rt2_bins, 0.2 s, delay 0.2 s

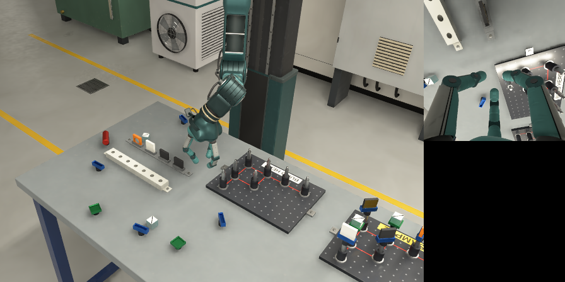R 379 131 965, -2 0 -100, -70 72 1, 35, tips 0 -26 152, 23 13 153, -22 13 153. Base. Camera 1156 784 1768, -63 -51 -59, -64 77 2

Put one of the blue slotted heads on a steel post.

0 145 95 123 128 128 123 194 128 128 128 128 128 128 128 128 128 128 128 128
